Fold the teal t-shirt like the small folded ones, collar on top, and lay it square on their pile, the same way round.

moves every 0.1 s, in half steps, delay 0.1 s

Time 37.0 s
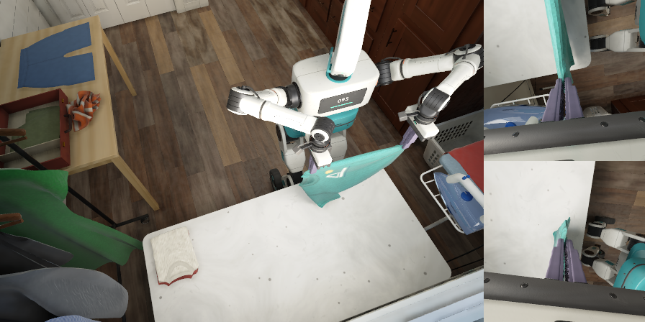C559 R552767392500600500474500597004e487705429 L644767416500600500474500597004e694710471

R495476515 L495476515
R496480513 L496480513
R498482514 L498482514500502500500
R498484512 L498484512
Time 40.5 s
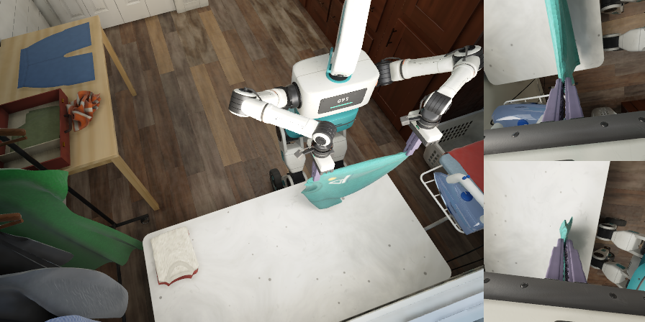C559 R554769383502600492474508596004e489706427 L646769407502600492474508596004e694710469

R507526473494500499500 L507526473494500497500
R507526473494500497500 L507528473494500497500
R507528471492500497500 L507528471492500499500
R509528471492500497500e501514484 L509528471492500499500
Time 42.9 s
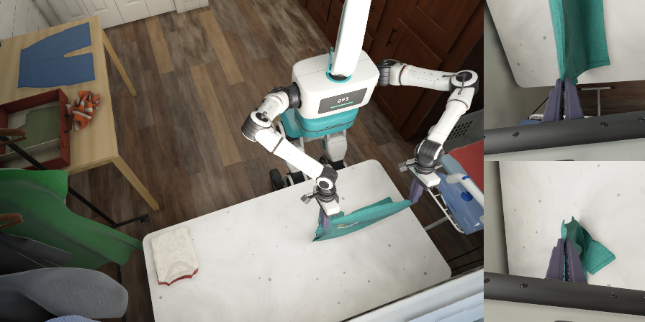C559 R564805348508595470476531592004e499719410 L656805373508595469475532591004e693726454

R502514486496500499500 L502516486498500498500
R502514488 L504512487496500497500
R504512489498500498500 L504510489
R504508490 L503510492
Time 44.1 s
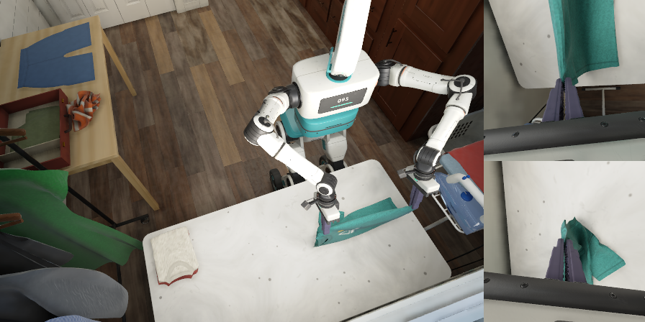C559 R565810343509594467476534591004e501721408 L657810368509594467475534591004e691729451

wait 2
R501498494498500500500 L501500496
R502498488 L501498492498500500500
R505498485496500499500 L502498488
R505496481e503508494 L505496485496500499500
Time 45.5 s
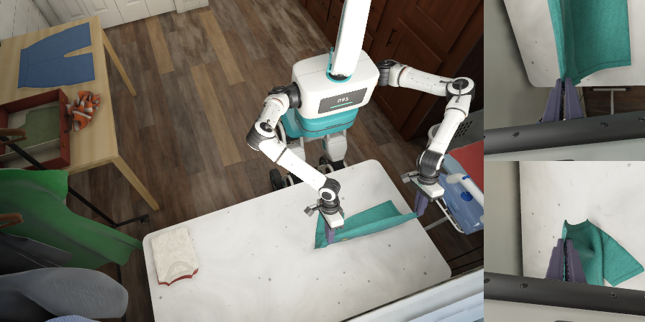C559 R567808334510591461476540588004e503726405 L659808360510592461476540588004e690730449

hold
hold
hold
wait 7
R499500504 L499500504500500498500
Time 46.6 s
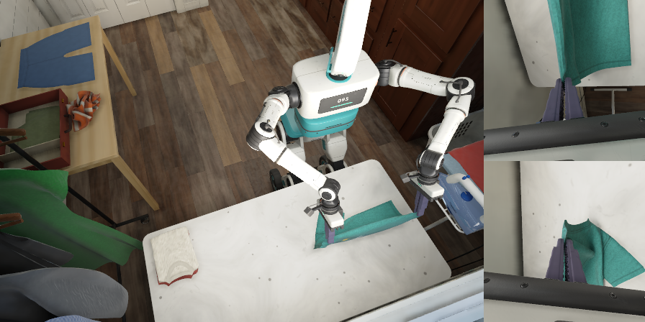C559 R567807334510591460476541588004e503726405 L659808360510591461476541588004e690730449

R499500508 L498500510
R496500511500498498500 L496500513
R496500513 L496500513
R496500513 L495500515
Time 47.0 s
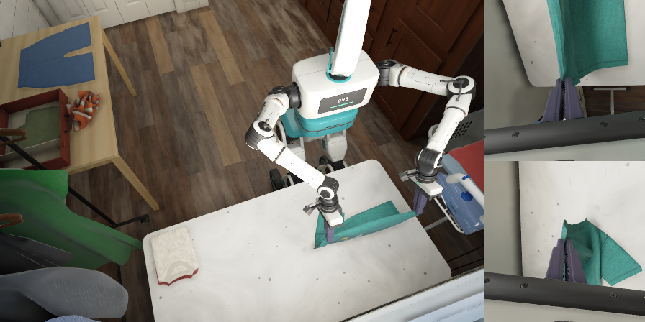C559 R566808336511591461476541588004e502725406 L658808362511591461476541588004e690729450

R495500515498498500500 L497500518
R495500517 L495502519
R495502519 L492502521498498500500
R495502519498498500500 L494502521
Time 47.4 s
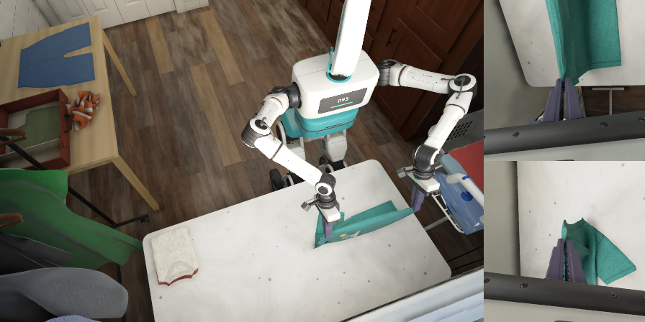C559 R565808339512591460475542587004e499724407 L657808366511591460476541588004e692728452

R495502519 L494502523e503488509
R494502521498498500500 L494504525498498498500
R492502521 L492504525
R492504521498498500500 L492506525498498500500
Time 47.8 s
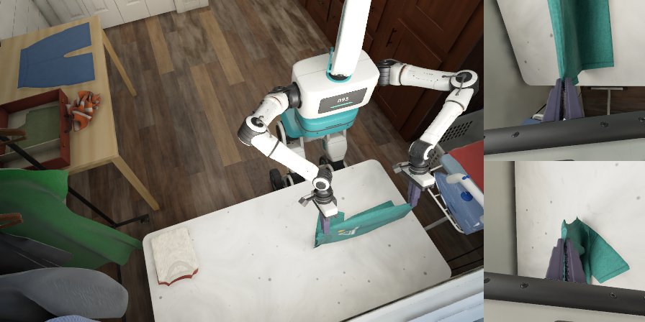C559 R564808344513590459474543586004e496723409 L656809371513590459475543587004e693726454

R494506521496498499500 L494506525
R494510521496498499500e481506507 L493506527498498500500
R492514521496498499500 L491508527498498500500
R492520521496498499500 L491512527498498500500
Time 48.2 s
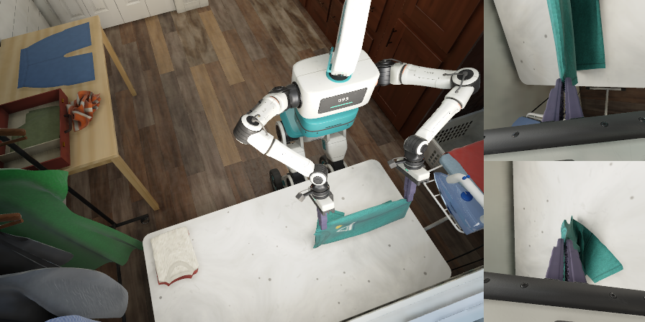C559 R563810349514589456473546585004e492723411 L654810377513590458474544586004e694725456

R494522521494498497500 L491516527496498497500
R494522521494498497500 L491520527496498497500
R492526521496498499500 L491522527496498499500
R492528521496498499500 L494524525494498499500
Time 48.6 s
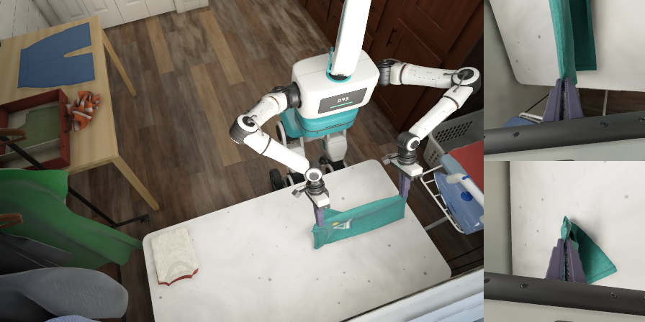C559 R561815353516587453472549583004e488725412 L652814383515588455473547584004e695725457

R492528521496498497500 L492526525494498499500
R492526521496498497500 L491528527496498499500
R492526521496498499500 L492528525496498497500e495508491
R494524521496500499500e496508501 L492526525496498497500e493506491
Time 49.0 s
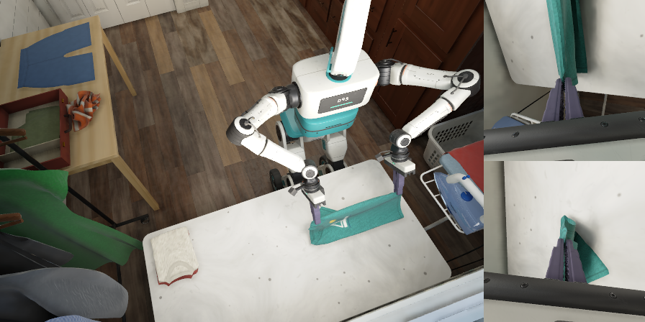C559 R559821358518585451472552581004e485728413 L650820389516586452472551582004e696727457

R495524519496500499500e502498500 L492524525496498499500e495508491
R495522519 L494524525e497514491
R495522519498498500500 L494524525498498500500e507526493
R493524519498498500500 L492524523e511538494
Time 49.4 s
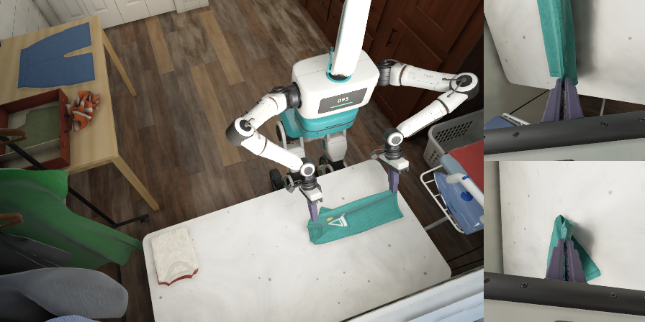C559 R558825362518584449472554579004e484729413 L648825394518585450472553580004e695729455

R493522519e496506499 L492522521498500498500e505532493
R493520517498500500500e502500498 L494522521496500497500e498522489
R495520517e503502496 L494522521496498499500
R495520515498498500500e498510498 L495520519
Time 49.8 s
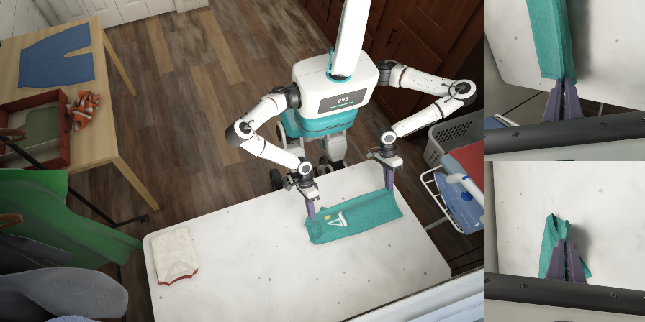C559 R557831366519583448471555578004e483731413 L646831399519583448472555579004e696736453

R495520515e494514499 L495520519
R495518515498500498500e494516499 L495518517498500500500
R496516513 L495516515
R496516511498498500500 L495516515
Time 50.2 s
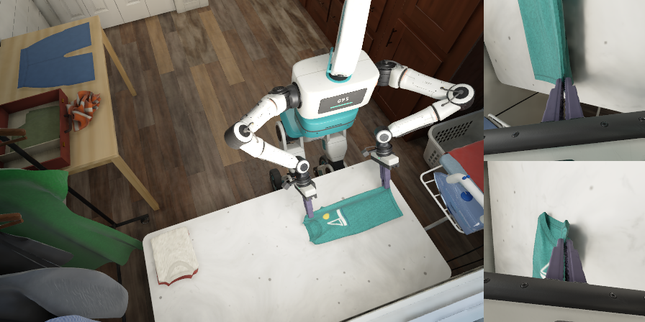C559 R556835370520582447472557577004e483734412 L645835403519583447472556578004e696740451

R496516511e503506496 L496516513500498498500
R496514510e507498495 L496516513
R499512508e511500494 L498514512498500500500
R498512510e507504495 L498512510
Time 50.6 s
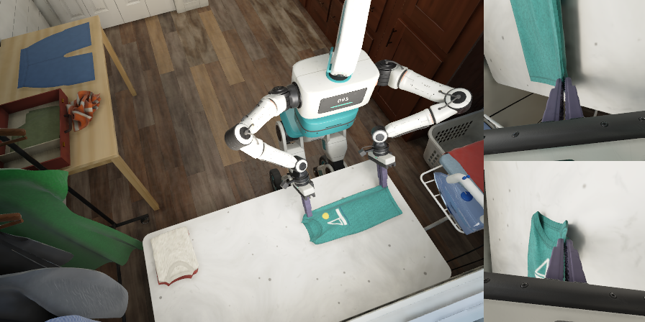C559 R555838372521582447471557577004e483735412 L644838406520582447471557577004e694743449

R497510508 L498510510
R497508506 L497508508
R499506504 L497508506500498500500
R500504502 L499506504
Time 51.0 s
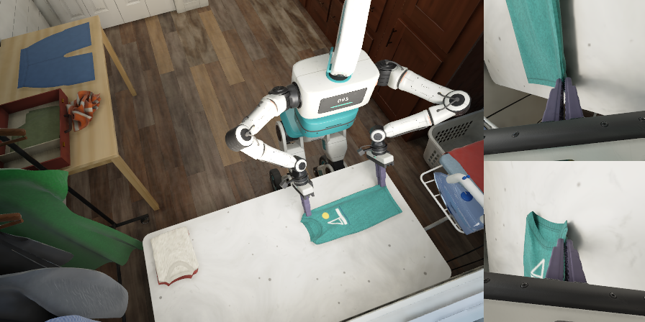C559 R554841374521582447471557577004e483736411 L644840408520582447471557577004e694745448

hold
hold
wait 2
R499500504498500500500 L500500502
R497502508 L499502506
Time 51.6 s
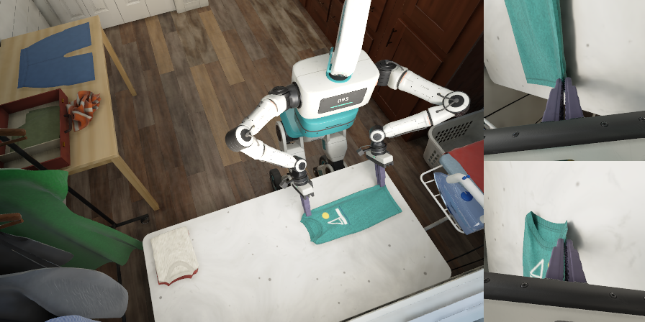C559 R554841374521582447471557577004e483737411 L644841408520582447471557577004e694746448

R496504510 L496504510
R496504511 L496504511
R496504513 L496506511
R494504513e502498500 L496506513
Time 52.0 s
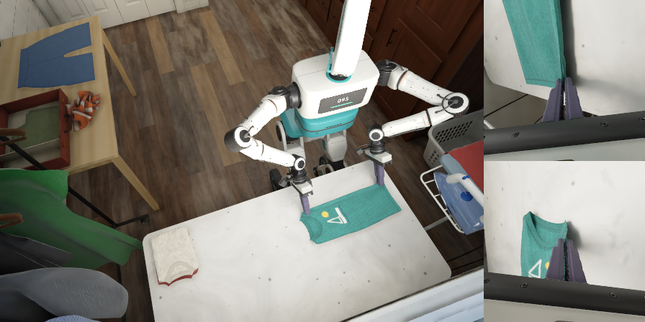C559 R553842376521582446471558576004e482738411 L643842410520582447471557577004e693747447

R494506513e509492497 L494506513
R496504511e509496497 L494506511
R496504510e502498498 L496504510
R497504508 L499502506
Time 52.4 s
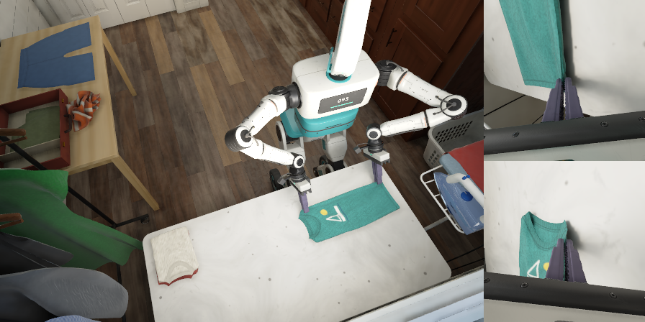C559 R552843379521582446471558576004e483737411 L642843413520582447471557577004e692749446

L499502504
R500500502
hold
hold
hold
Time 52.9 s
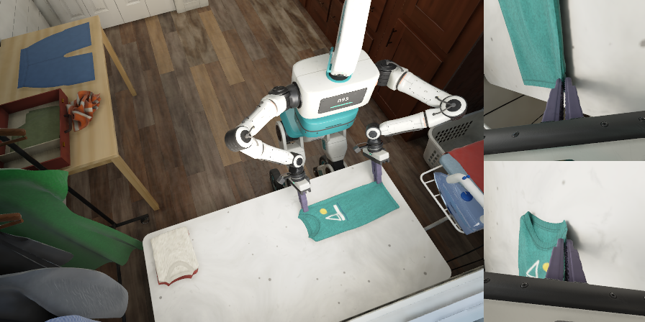C559 R552843380521582446471558576004e483737411 L642843414520582447471557577004e692749446

R500500500500500500522 L500500500498500500522
hold
L500500500
hold
hold
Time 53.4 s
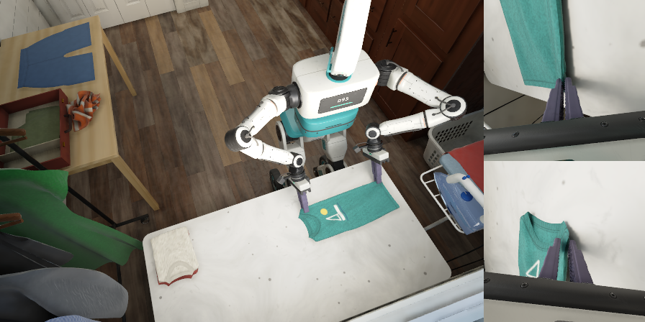C559 R552843380521582446471557576026e483737411 L642843414521582446471558576012e692749446

hold
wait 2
R497496504 L499494504502500500500
R497490508502500502500 L497488508506500501500
R494484511506500503500 L496484511508500503500
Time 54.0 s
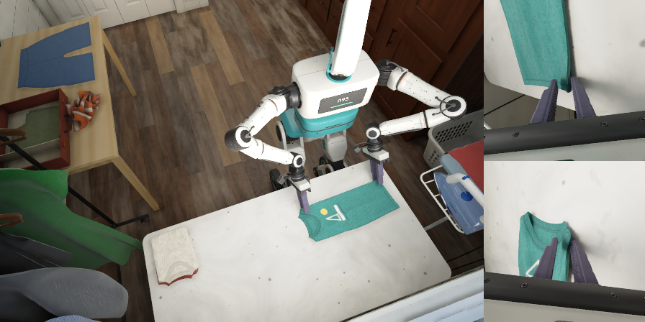C559 R552843380521582446471557576026e482737411 L642843414521582447471557577026e692749446

R494480513510500504500 L496480513508500503500
R495474515513500504500 L493474515511500504500
R495470515517500507500 L493470515517500505500
R497468516523500510500e522438516 L493468515523500508500e512454524
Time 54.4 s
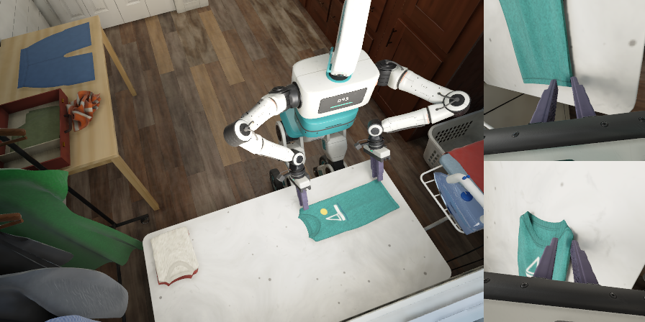C559 R551838383518586452469551580026e483730414 L640838417518586452469551580026e694744448

R500464514527500511500e521442518 L492466513527500509500
R500462510527500511500e519452518 L491462507527500511500
R503462505525502508500e512470512 L492462501525498510500
R506464503523502508500e503490505 L494464499523498508500
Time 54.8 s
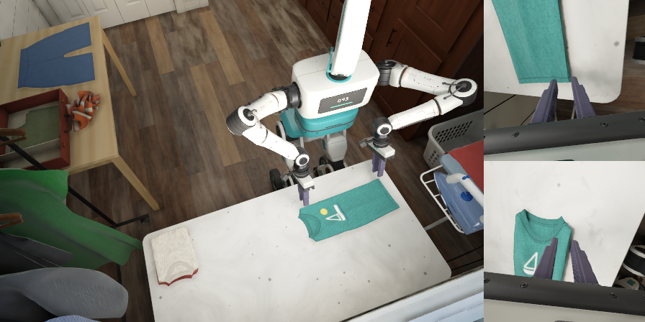C559 R550830386512594468466534588026e487718418 L639830419512594469467533588026e697735454

R506466503521500508500e498504500 L494466497521500508500
R505472505519500507500e501504496 L496470499517500507500
R504474503515500505500e507498497 L498472500513500504500
R504478503511500504500 L496478499511500504500
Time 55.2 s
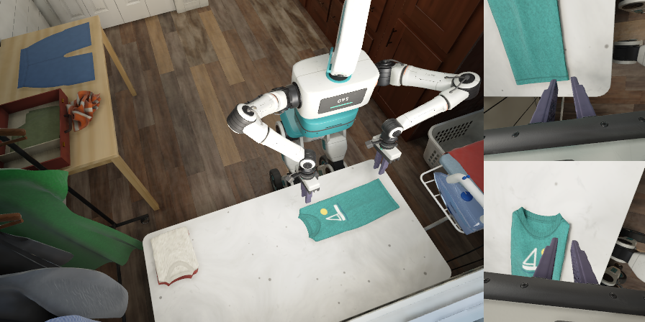C559 R551823386506598483465518592026e487717418 L637823419506599484465517592026e698731457

R504484501508500503500 L496484499508500503500
R502492500
L500498500502500500500
hold
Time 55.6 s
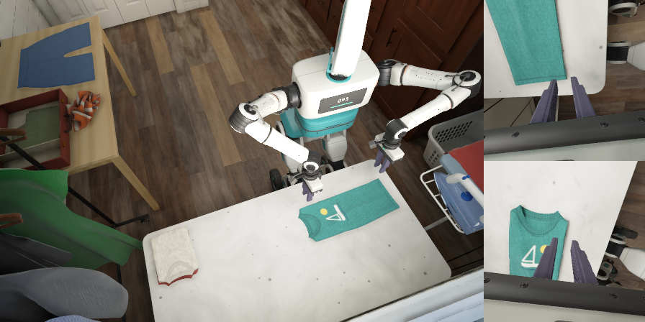C559 R552819387503599490464511593026e489716418 L637819419504599490464511593026e698730458

L500500500
B500500499
B500500491
B500500475
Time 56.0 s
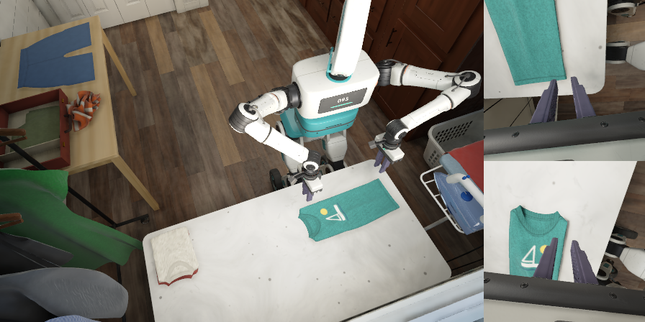C559 R552819387503599489465511593026e489716418 L636819419504600491465510593026e698730458

R498500500 L498500500 B500500459
R496500501 B500500446
L498500500 B500500438
B500500435
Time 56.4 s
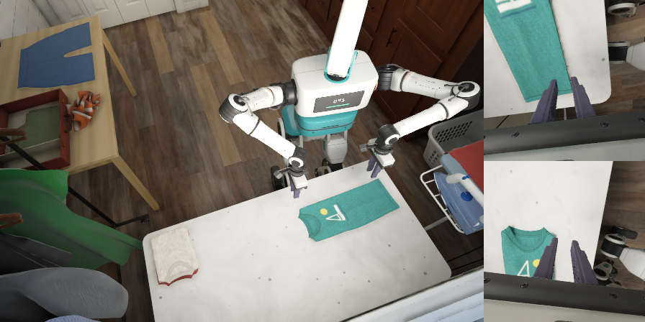C559 R536819392502599489478511597026e479716429 L624819412502600490478510597026e692730444

B500500437
B500500445
B500500458
B500500474
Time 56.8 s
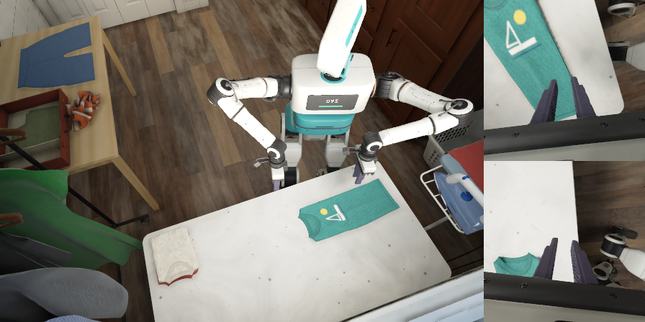C559 R517819402500599489496511599026e467716450 L607819405501600490496510599026e679730424

R502500498 B500500490
L502500500
hold
hold
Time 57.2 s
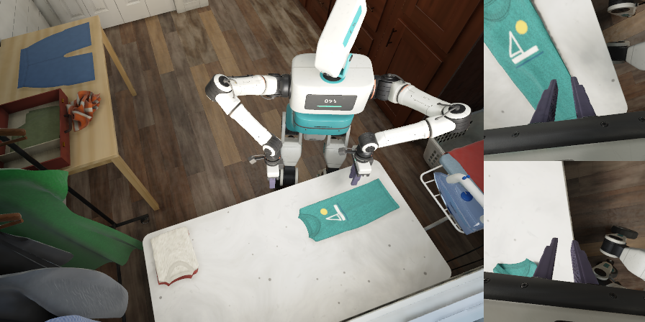C559 R514819403500599489499511599026e465716455 L605819405500600490499510600026e676730419

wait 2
R498498500
R490496498500504500500
R480494497498508502500
R470490495496510501500
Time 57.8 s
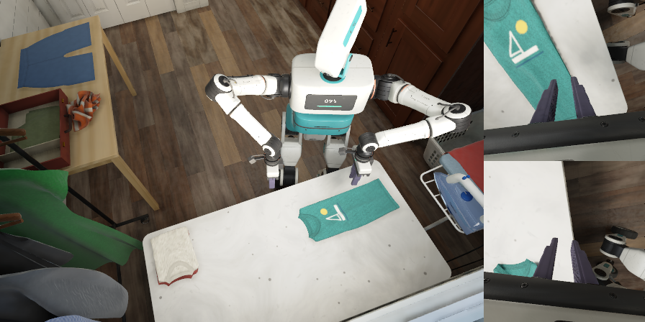C559 R513819403499599489500511599026e465716455 L605819405500600490499510600026e676730420

R462488495496514501500
R454486496496518501500e487494530
R446484497496520501500e486492536
R441480500496524501500e481496541
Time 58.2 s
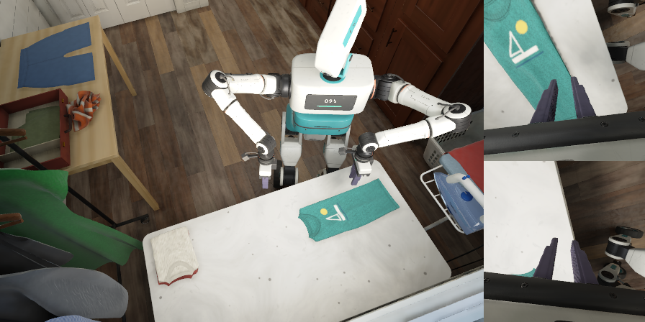C559 R505816402497599486510514598026e462715461 L605819405500600490499510600026e676730420

R437480503496528499500e478502547
R434482505494528499500e477504553
R434482509494530497500e476508555
R434484515495532495500e474516556
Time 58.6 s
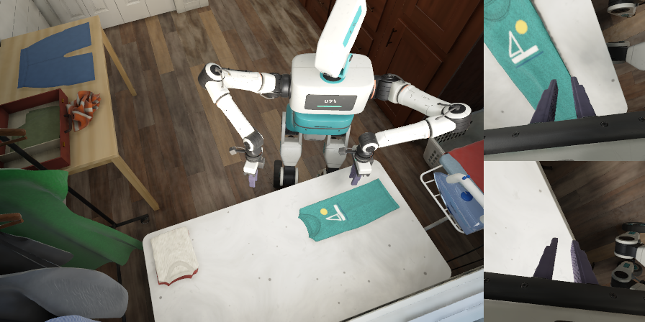C559 R491812402495598483530518594026e457715472 L605819405500600490499510600026e676730420

R438490518495534493500e474522558
R444496521495534491500e476528557
R451502522496532489500e476536557
R462508522496532485500
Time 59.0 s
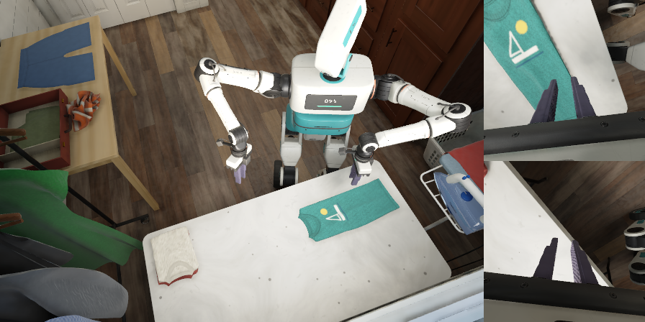C559 R477809406497598480554519582026e450721485 L605819405500600490499510600026e676730420

R474514522499530484500
R486520520499528482500e479558539
R501526516500526478500e480568531
R517530509500522476500e484570520
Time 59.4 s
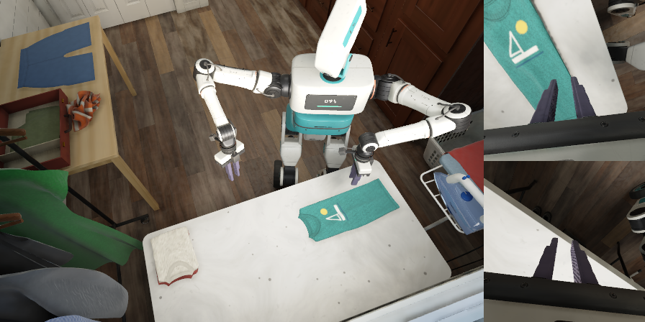C559 R471812411505597478573512567026e445733496 L605819405500600490499510600026e676730420

R532532504502516476500e486576510
R545532498504512476500e489580496
R558530492504508476500e493576481
R569526488506504479500e497574473 Le500502500
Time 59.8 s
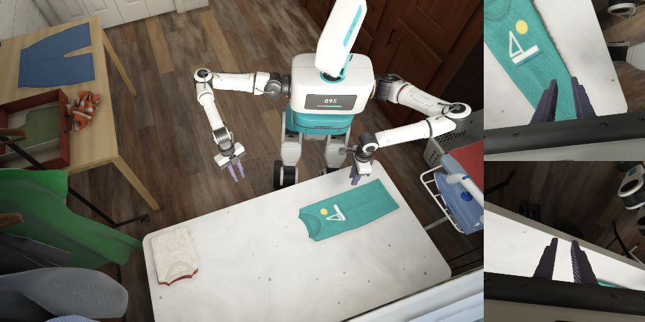C559 R478819412521595478582496557026e442749498 L605819405500600490499510599026e676730420

R578520483505500481500e501570462
R585512478505494483500e505560450
R589510481507492485500e508548443
R591502481506488489500e511538435
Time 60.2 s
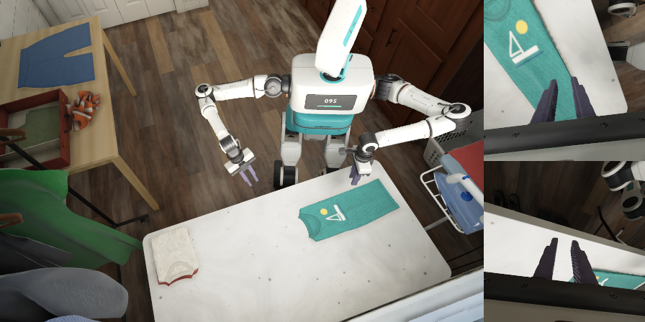C559 R495824408535592482580480556026e442764490 L605819405500600490499510599026e676730420

R591498481503486492500e516530430
R588494485505484497500e519520426
R581492490504482501500e524508423
R573490490503482507500e526498423
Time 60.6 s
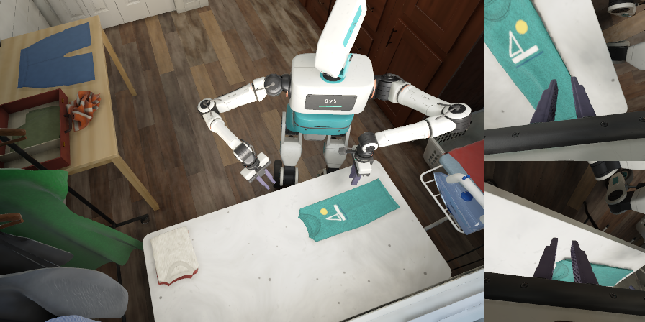C559 R515824405542590490573473563026e446771474 L605819405500600490499510599026e676730420

R566490493503484509500e527490428
R558490496500484512500e528478432
R547488498500484514500e529470436
R537488498499484516500e531466440
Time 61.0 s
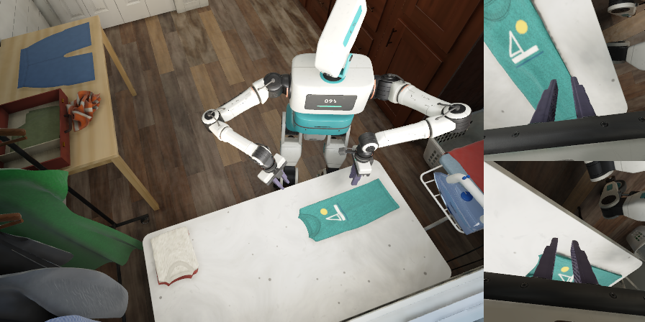C559 R530822403536593497566477572026e452769457 L605819405500600490499510599026e676730420

R529490497499486518500e532462445
R521492496497488520500e531460453
R515492495495490519500e527460462
R509492495495492519500e526462466
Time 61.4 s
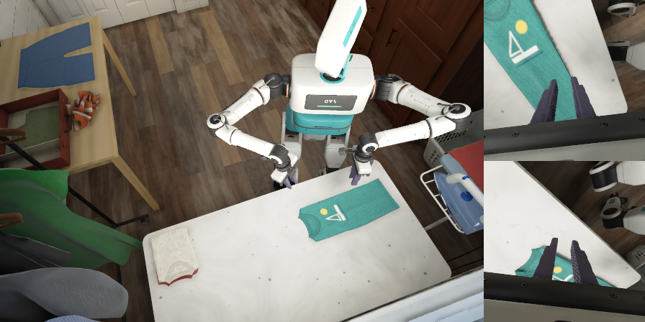C559 R537820403523597499560487579026e459761445 L605819405500600490499510599026e676730420

R503492494497494518500e525464472
R501492494497496516500e525466476
R499492494495496515500e520468481
R497494495496496513500e519472485
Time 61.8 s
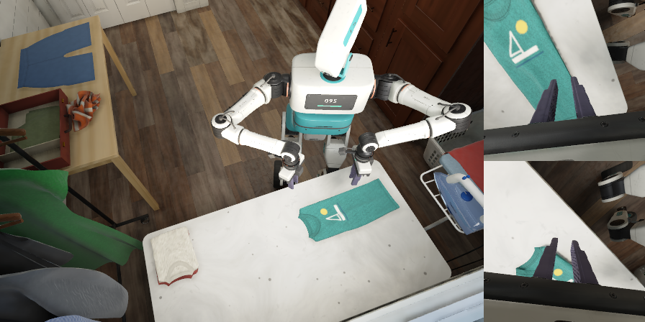C559 R538818402511599497557497582026e465752438 L605819405500600490499510600026e676730419

R497494495496498511500
R496494497499498508500
R498496498499498504500e509484495
R498498498500500502500e504486499
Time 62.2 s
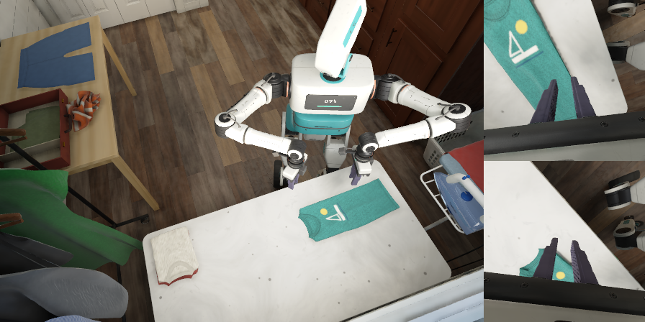C559 R537816400500600494555505583026e468748436 L605819405500600490499510600026e676730420

Re500498500
hold
hold
hold
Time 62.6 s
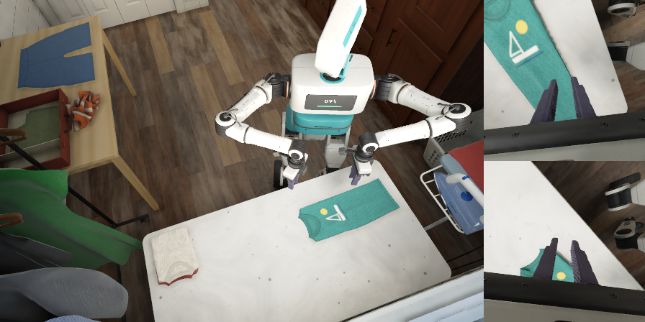C559 R537816400499600494555506583026e469747436 L605819405500600490499510599026e676730420

R514500502498502500509 L500500486502506500508
R526502504498506500517 L501498470504512503517
R532502505498508498500 L503498462504516503500
R536502504498510498526 L503498460504520503520
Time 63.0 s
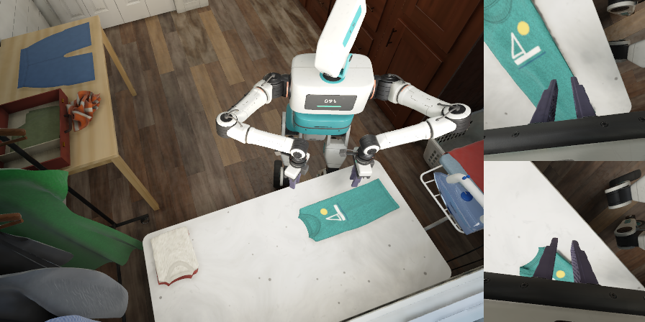C559 R540816401499600493557506582026e471746434 L605819401499600491503509600032e677732420

R538504505498512498500 L502498456503522505500
R542504505499512496508 L502500454503522505508
R546506504499512496500 L504504454506524503500
R546508502498512498500 L502504452506526503500
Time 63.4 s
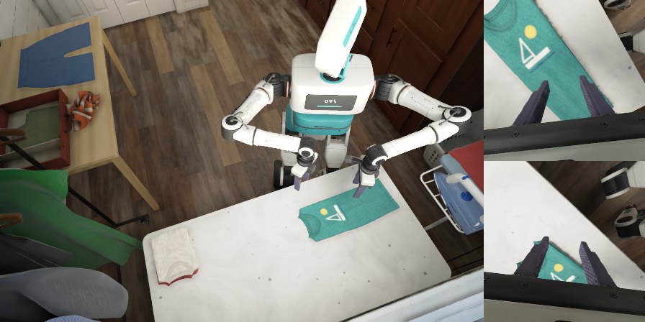C559 R548817402501600491564506577060e476747430 L605819392495600495519506598060e678735419

R548510502498514498500 L502506452505528505500e490512490
R550512503497516495500 L502506454505530505500
R553512501497516495500 L504508456505530505500
R553514499499514496500 L503512458505530505500
